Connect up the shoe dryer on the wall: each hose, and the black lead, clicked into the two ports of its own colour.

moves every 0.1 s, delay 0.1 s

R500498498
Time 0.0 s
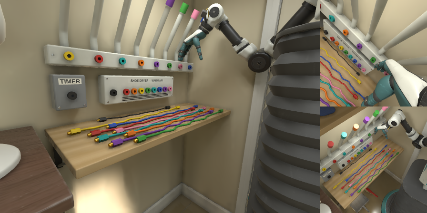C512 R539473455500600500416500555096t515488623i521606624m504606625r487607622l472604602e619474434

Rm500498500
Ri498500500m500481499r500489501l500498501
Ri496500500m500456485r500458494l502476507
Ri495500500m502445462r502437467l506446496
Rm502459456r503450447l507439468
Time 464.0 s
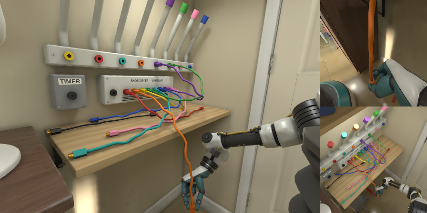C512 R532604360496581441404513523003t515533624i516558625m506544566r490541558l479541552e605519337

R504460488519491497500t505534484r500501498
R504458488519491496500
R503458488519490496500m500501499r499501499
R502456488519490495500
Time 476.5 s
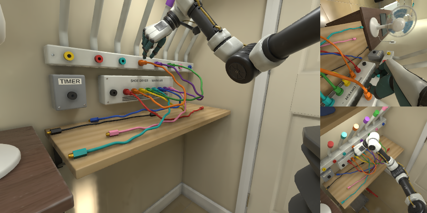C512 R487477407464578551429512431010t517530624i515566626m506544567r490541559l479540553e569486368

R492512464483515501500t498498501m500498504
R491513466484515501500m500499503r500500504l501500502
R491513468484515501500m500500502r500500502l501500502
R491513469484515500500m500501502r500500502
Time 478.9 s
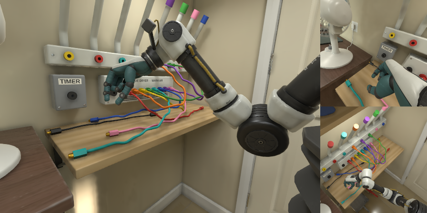C512 R468514350468588465412486546012t516528625i515567626m506544574r490540566l478539560e560527327

R490524472484514500500
R489525471484514500500
R489527473486512500500
R490526476488510501500
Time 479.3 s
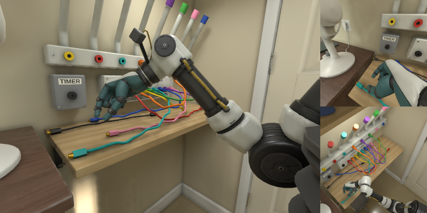C512 R462524338459578453423498564012t516528625i515567626m506544574r490540566l478539560e558532309

R493522483491508501500
R495517489494506500500
R498509496
R499503498499501500500
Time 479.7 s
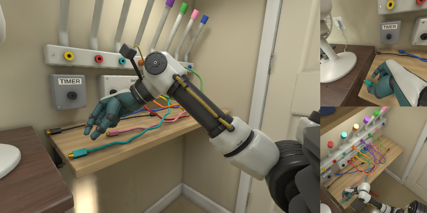C512 R460531334455573449428504570012t516528625i515567626m506544574r490540566l478539560e558534300

hold
hold
R497502498
R493507496
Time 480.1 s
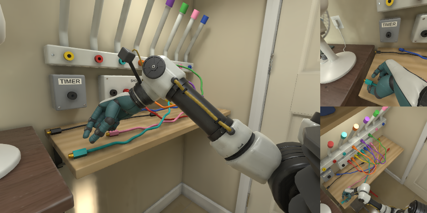C512 R460532334454573449429504570012t516528625i515567626m506544574r490540566l478539560e558534300

R489516495500499500500
R488521495
R491521496
R496516498
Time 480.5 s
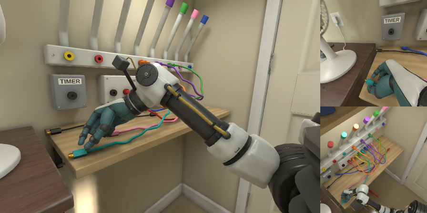C512 R455539332455573448428504569012t516528625i515567626m506544574r490540566l478539560e556533298

R500508499
hold
hold
hold
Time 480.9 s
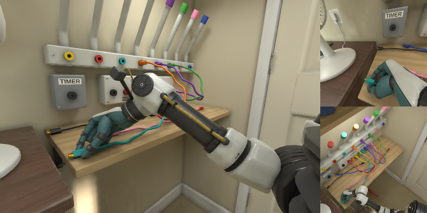C512 R455541332454573449428504569012t516528625i516566626m506544574r490540566l478539560e557534297

Rt500506500i500494500
hold
Rt499506500i500493500
R501501498t500502499i500495499
Rt500507498i501491497m500500499r500500499l501500499
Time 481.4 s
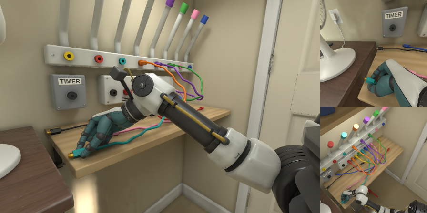C512 R455541333454573449428503570007t515532625i516563627m506544574r490540566l478539560e557534297

Rt501512496i502486495m500500497r500500497l501500497
Rt501514496i502485495
Ri501487496m500500497r500500497l501500497
Rm500500497r500500497l501501497
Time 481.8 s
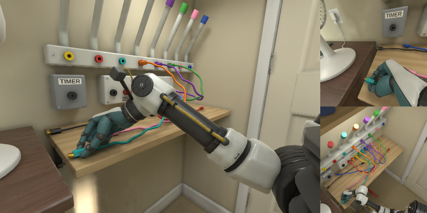C512 R455541332454573449428504569005t515532625i516561626m506544572r490540563l479539557e557534297

Rt501514495m500500497
Rm500500497r500500497l500500498
Rm500500497l500500498
R502501498m500500497r500501497l500500498
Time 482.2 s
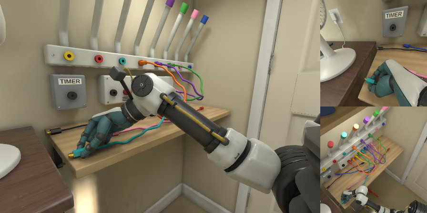C512 R455541332454573449428504569005t515532624i515561625m507544568r490540560l479540554e557534297

R503501497
R504501496t502514496m500500497r500501498l500501498
R505501495
R505501495
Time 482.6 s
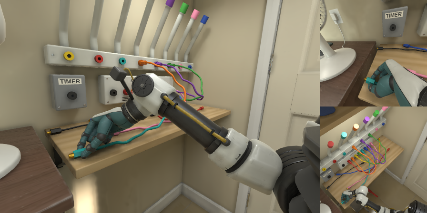C512 R455541332454573449428504570005t515532624i515561626m507544565r490541557l479541552e558534297

R505501495m500501499r499501499l500501499
hold
R503501496
hold
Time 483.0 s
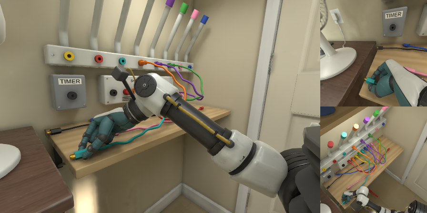C512 R456541331454573449428503570006t515532624i515561626m507545563r490542556l478542551e558534296

hold
hold
Rt503517495i503484495r500501500
Rt504526490i505475490l500500501
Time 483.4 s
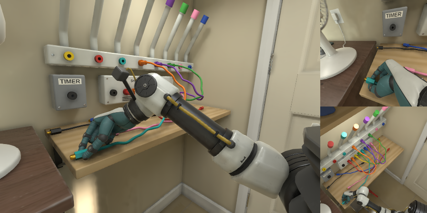C512 R457541331454573449428504570005t515533624i516561626m507545563r490542556l478542551e558534295

Rt504530487i505471486
R501500498t504531486i506470486
R501496498l501500500
R500490499
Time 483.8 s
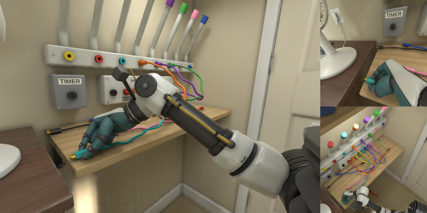C512 R457541331455573449428504569004t514533624i516560625m507545563r490543556l478542551e558534295

R499480500t505528488i505474488
R499473500t505520493i503481493m500500499r500501499l500500499
R500474500t505515496i502487496
R500481499
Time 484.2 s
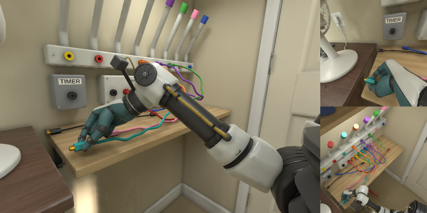C512 R457533331455573449428504569005t515533624i515560626m507545562r490543556l478542550e555533297

R500489499
Rt503516495
hold
hold
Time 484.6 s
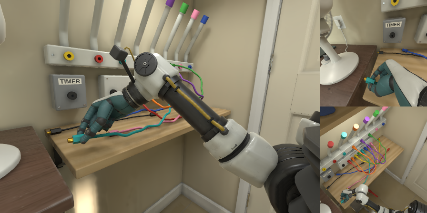C512 R456531331455573449428504569005t515533625i515561626m507545562r490544555l478542550e554533297

hold
hold
R500499500
hold
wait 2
